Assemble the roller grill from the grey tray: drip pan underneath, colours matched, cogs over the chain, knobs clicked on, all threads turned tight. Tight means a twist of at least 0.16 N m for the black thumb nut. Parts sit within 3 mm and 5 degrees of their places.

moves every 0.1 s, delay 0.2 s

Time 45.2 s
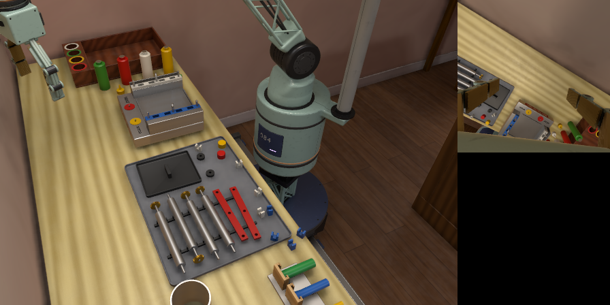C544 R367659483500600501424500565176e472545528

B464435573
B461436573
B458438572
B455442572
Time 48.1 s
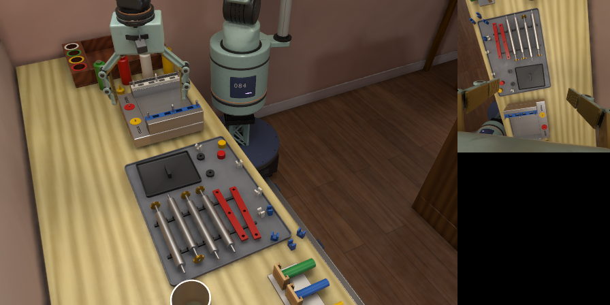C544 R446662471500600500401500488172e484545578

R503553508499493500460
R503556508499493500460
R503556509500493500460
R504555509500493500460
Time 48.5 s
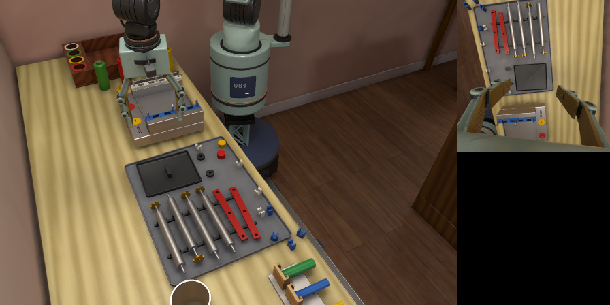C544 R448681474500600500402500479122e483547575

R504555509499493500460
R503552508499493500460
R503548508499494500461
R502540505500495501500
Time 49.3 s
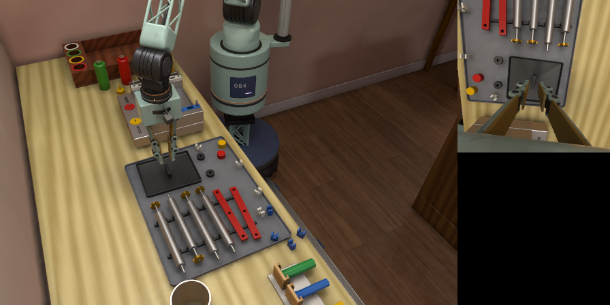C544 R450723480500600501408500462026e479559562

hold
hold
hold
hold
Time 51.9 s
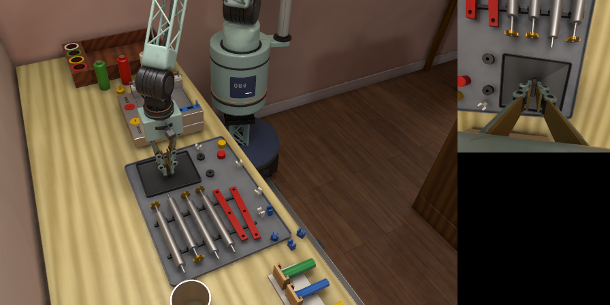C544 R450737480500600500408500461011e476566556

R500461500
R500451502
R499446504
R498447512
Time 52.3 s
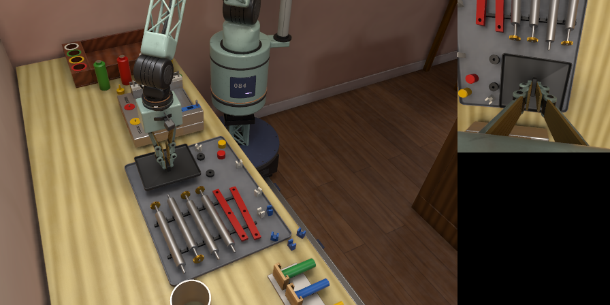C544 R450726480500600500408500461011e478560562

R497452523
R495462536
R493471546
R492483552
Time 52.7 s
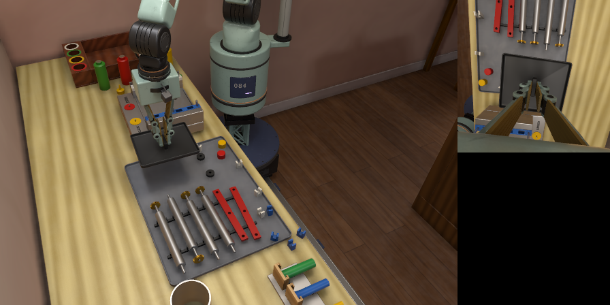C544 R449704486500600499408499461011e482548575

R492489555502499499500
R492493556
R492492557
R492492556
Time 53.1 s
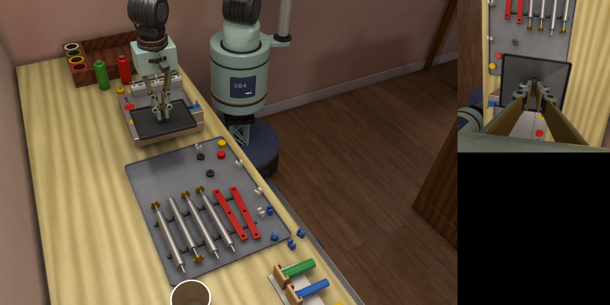C544 R446695507500600498408499461011e483536593

R492493556
R492493556
R492494556
R492499556
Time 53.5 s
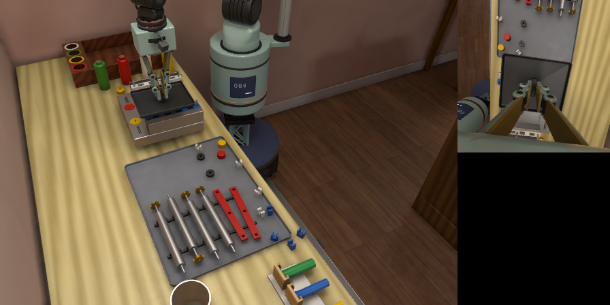C544 R443692530501600498408500460011e484528610

R492507553
R494522545503499501500
R496535533
R497540518
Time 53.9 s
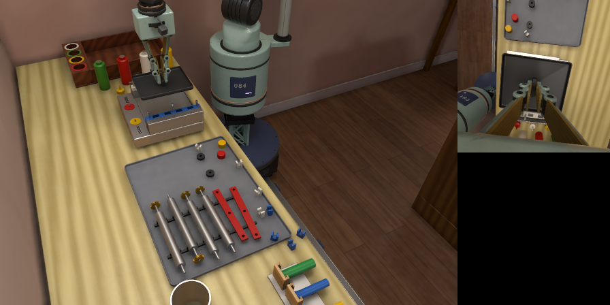C544 R440692554501600498408500460011e485523624

R498537509
R500532503
R500529501
R500526500
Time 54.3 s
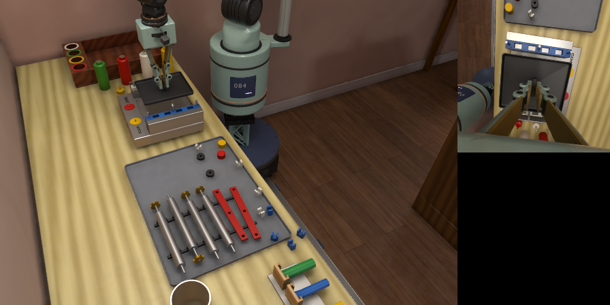C544 R439707563500600500409500459011e479526619

R500524500
R500518500
R500512500
R500506501
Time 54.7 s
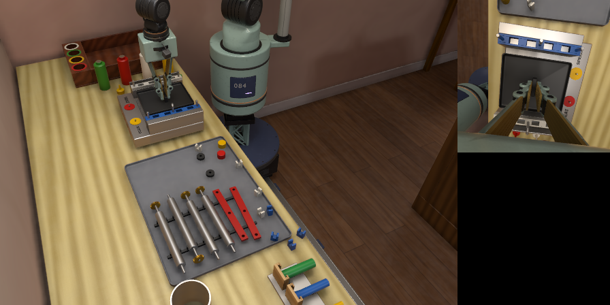C544 R439719563500600501409500459011e472531610

R500502500
hold
hold
hold
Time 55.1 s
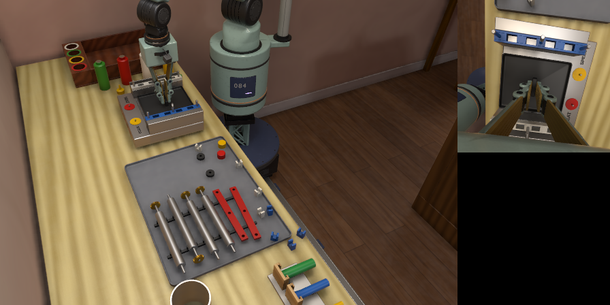C544 R439722564500600500409500459011e471533607

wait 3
R500501501500501500500
R500502501
R500503500
R500504500
R500504500
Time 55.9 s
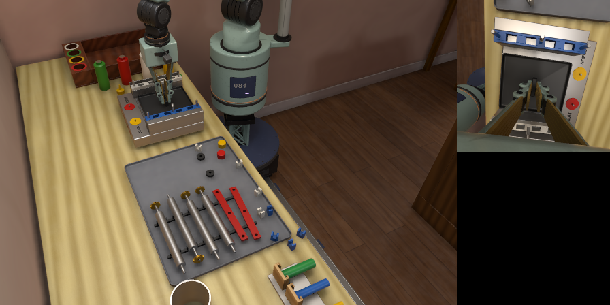C544 R439723564500600500408500460011e470533607

R500504500
R500504500
hold
R500501500
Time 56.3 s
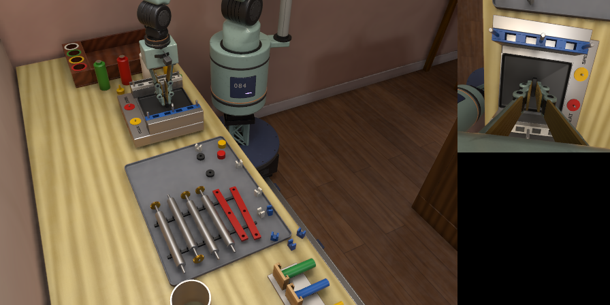C544 R439725564500600500408500460011e469534605

R500500500
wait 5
R500500499500500500515
hold
R500500500
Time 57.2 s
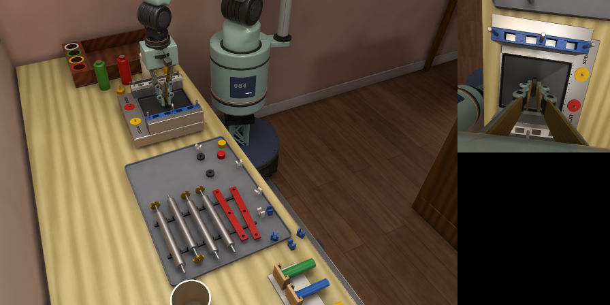C544 R439725564500600500408500460011e469534605

hold
R500497500
R500491500
R500481500
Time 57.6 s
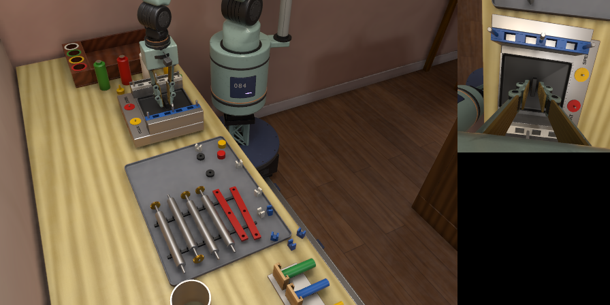C544 R439725564500600500408500460026e469534605

R500471500
R501461499
R502453497
R507452491500498500500
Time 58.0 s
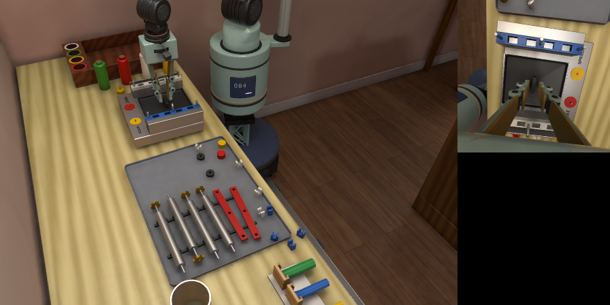C544 R439718564500600500408500460026e473530611

R514458480501494499500
R521470469501489499500
R526486460501486499503
R530498457500484499503
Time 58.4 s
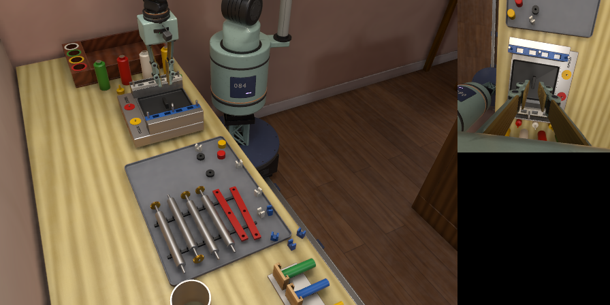C544 R442698560499600499410499457026e485523623

R531507454500484499503
R531509455499484499500
R531511454499483499500
R531512455499483498500
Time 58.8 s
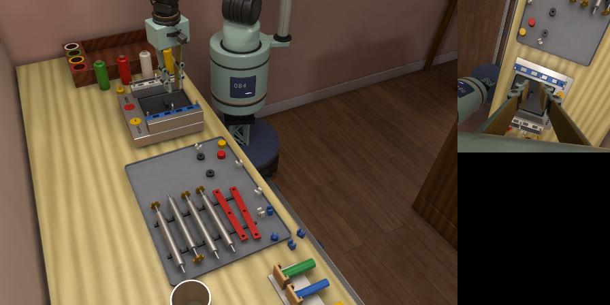C544 R453695542499600501421500438029e489525614

R531516456498484498500
R528523460498484498500
R525532465498483498500
R518540473498484499500
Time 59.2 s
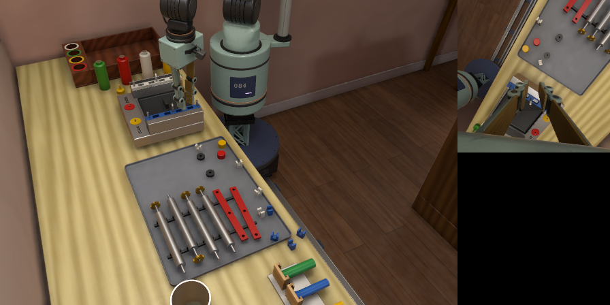C544 R466700523499600502438501421029e493531600

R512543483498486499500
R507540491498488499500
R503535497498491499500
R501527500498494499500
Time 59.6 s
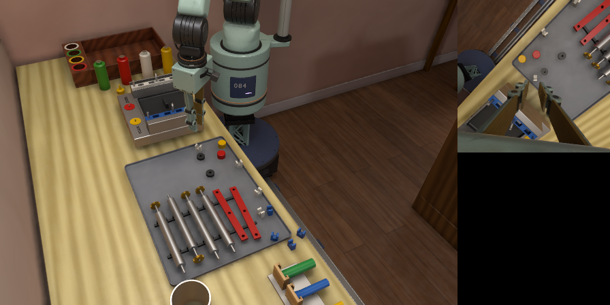C544 R474715512499600502458501409029e493540583

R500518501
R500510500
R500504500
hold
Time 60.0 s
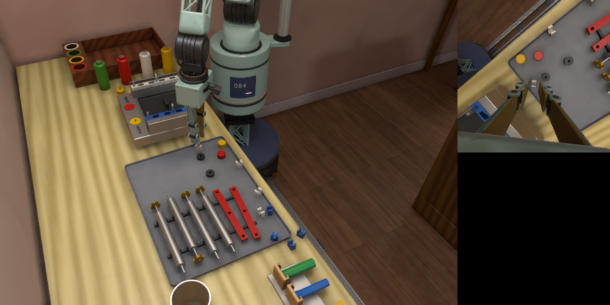C544 R474727511500600501466501406029e491545576

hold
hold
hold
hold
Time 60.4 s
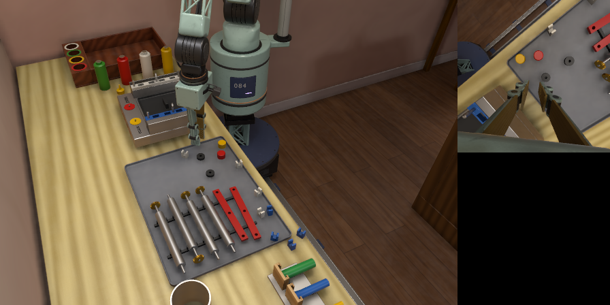C544 R474728511500600500466500406029e491546575

hold
R496499497
R491498494
R484498489
R481499486
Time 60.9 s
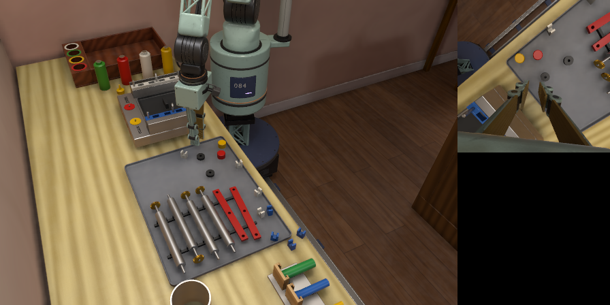C544 R473727510500600500466500406029e491546575

R480501486
R483502488
R488501491
R493501495
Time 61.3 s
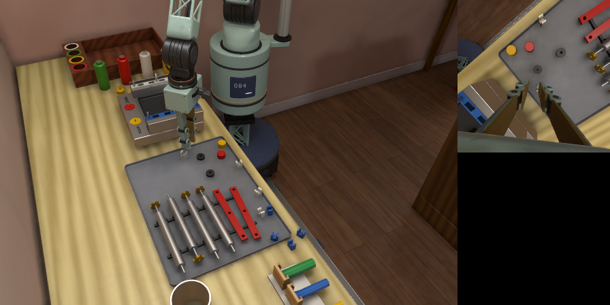C544 R465727505501600501466501406029e487548573

R496501497
hold
hold
hold
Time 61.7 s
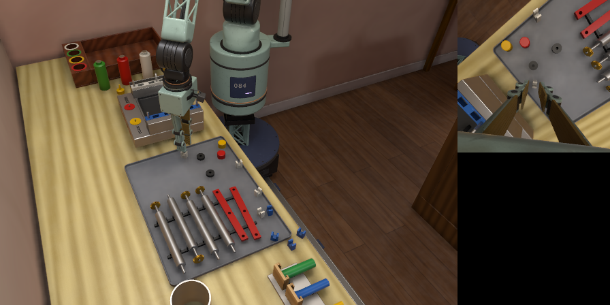C544 R463728502500600500466501406029e484550571

hold
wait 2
R499505499
R498510499
R498516499
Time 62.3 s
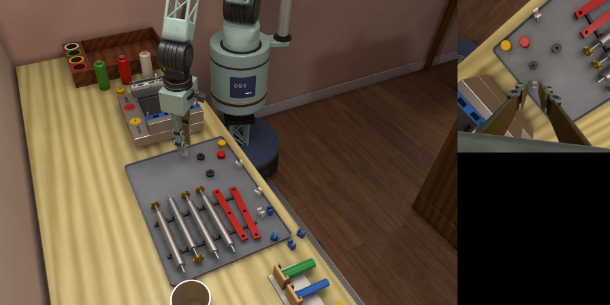C544 R463728503500600500466500406029e485550571

R499516499
R499514499
R500509500
R500504500
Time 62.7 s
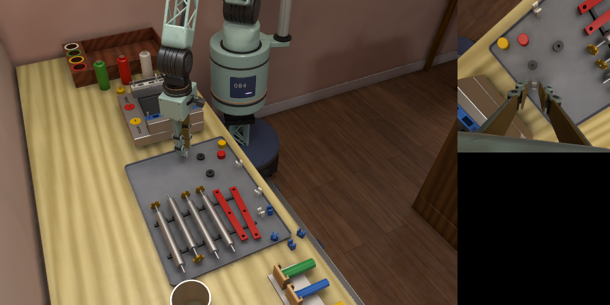C544 R462733502500600500466500406029e483553568

hold
hold
R500500500500499500471
hold
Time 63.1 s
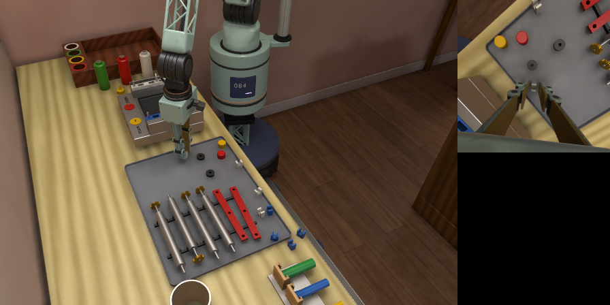C544 R462736502500600500466500406029e483555566

hold
hold
hold
hold
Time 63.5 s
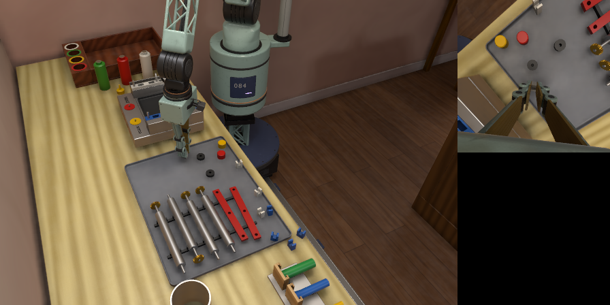C544 R462736502500600500467500406014e483555566

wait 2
R500493500
R500484500
R500471500
R500461501
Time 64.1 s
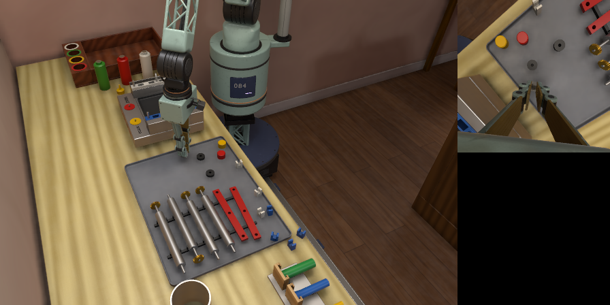C544 R462734502500600500467500406013e483554567

R499451503500497500500
R498447507501493500500
R497449517501490500500
R494455528501489499500
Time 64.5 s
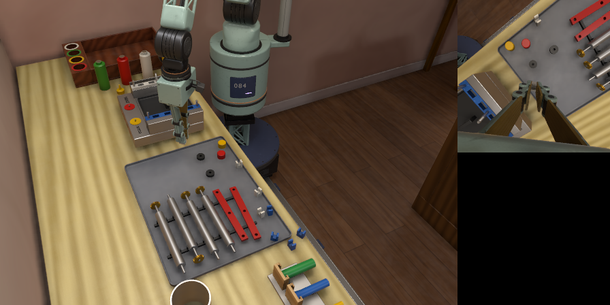C544 R462716503499600499470499405013e486545577

R491466540501489499500
R490477549502489499500
R489487554502489500500
R489491556502489501500
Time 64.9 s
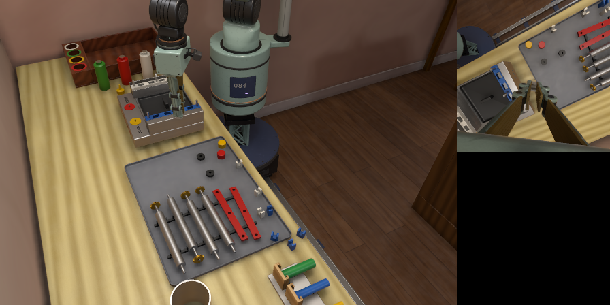C544 R459699516500600498486498401013e489534595

R488493557502489501500
R488493557503488500500
R488493557503488500500
R489493556503489500500
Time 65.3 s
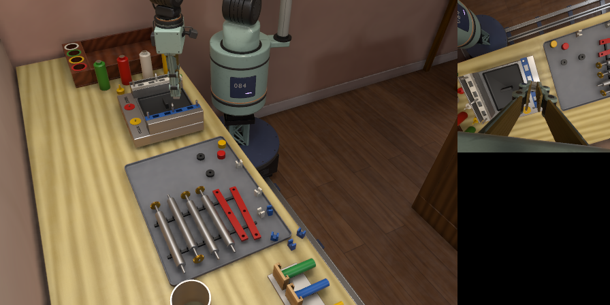C544 R454695539500600497502497400013e490526613

R489493556503489501500
R488493556503489501500
R489493557503489501500
R489495557503488501500
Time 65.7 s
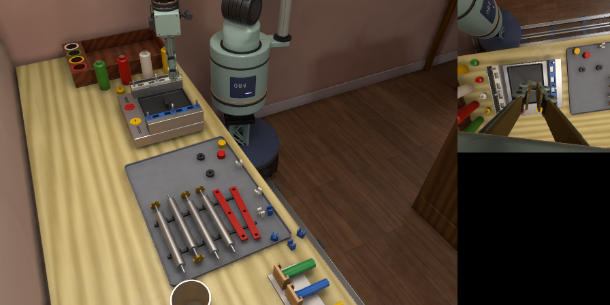C544 R449691563501600498519498402013e491520630

R489504556503488501500
R489515552503490501500
R491529539503493501500
R495537526503496501500
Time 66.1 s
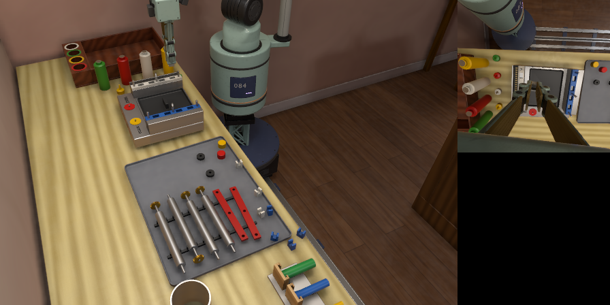C544 R445691586501600497535497406013e495517645

R497538513
R499532506502499501500
R501523502
R501514500
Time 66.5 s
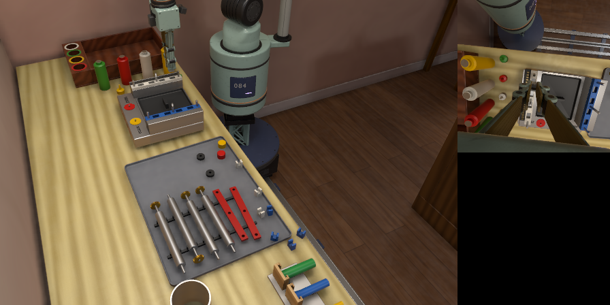C544 R443705596501600499540499408013e486519640

R500506501
hold
hold
hold
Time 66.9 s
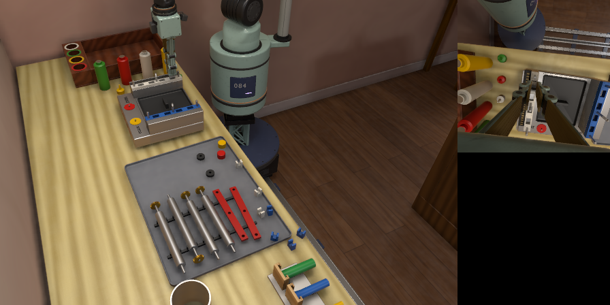C544 R443711596500600500540500408013e481521634

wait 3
R500501499
R500502499
R500503500
R500503500
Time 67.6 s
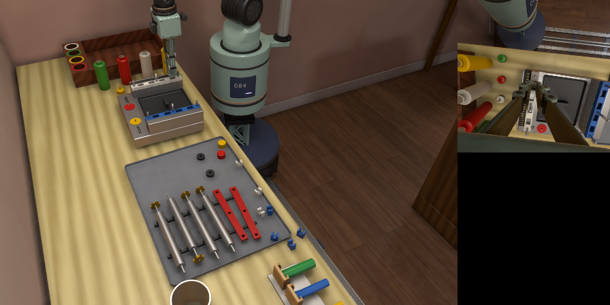C544 R443711596500600500540500408013e481521634

R500504500
R500504500
R500505500
R500505500
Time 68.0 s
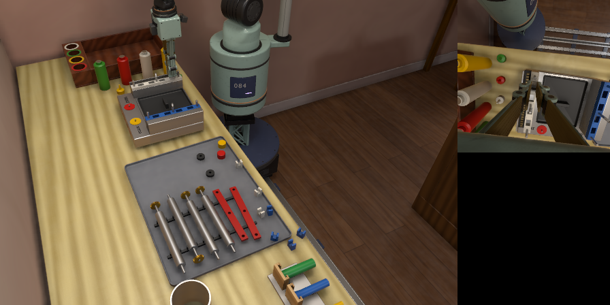C544 R443713596500600500540500408013e479522633

R500505500
R500504500
R500503500
hold
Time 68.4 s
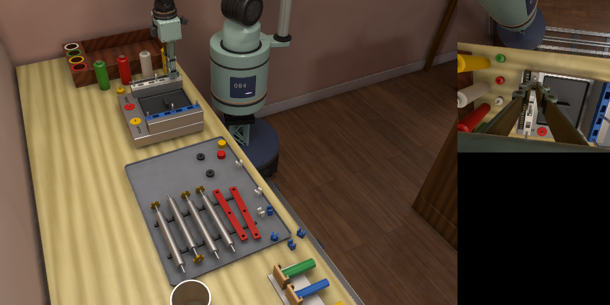C544 R443715596500600500540500408013e477523631

hold
R500501500500500500510
R500501500500500500509
hold
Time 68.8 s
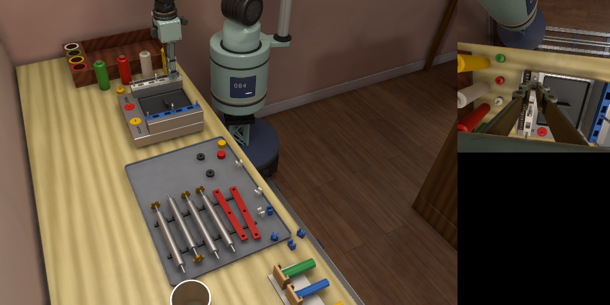C544 R443715596500600500540500408013e477523631

hold
R500496500
R500490500
R501480499
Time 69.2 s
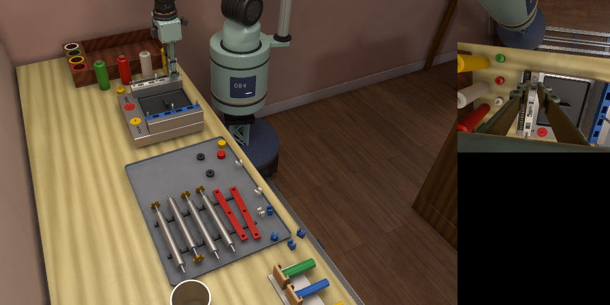C544 R443715596500600500540500408022e477523630

R501470497
R505463491
R512461482
R520468471501500500506
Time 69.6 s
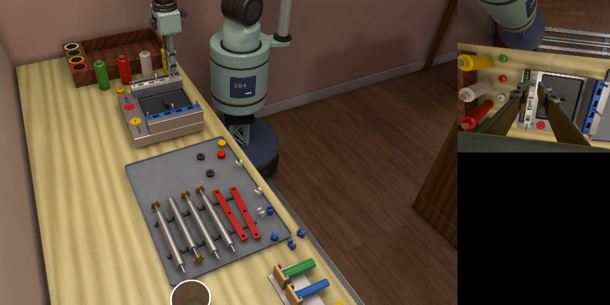C544 R443705595500600500540500408022e484520637

R526482462
R529496455500500499500
R530504454499501498500
R530507454
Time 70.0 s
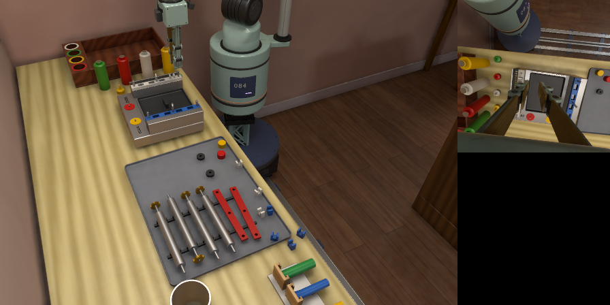C544 R452694582498600501540502408028e496517642

R530508454
R531508454
R531508455498501498500
R531508454
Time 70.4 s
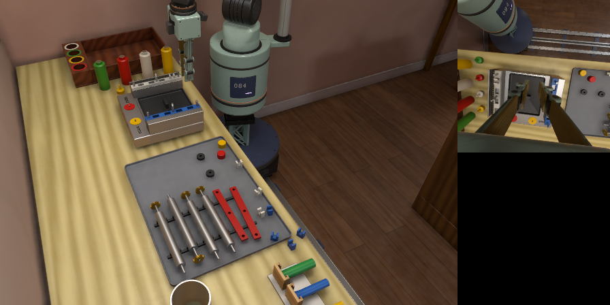C544 R464696563498600502539503408028e497519630

R531508454
R530508454
R530508454498501498500
R531509455
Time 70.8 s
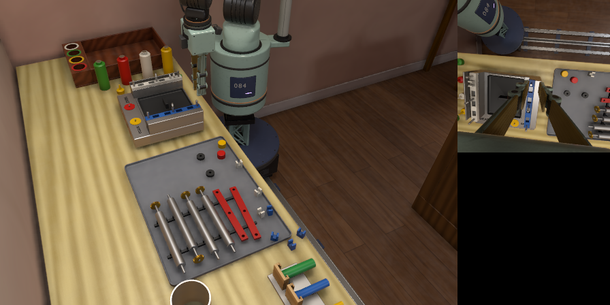C544 R477699543498600502538503407028e499523616

R531509454
R530508454497500498500
R530508454497501498500
R531509454
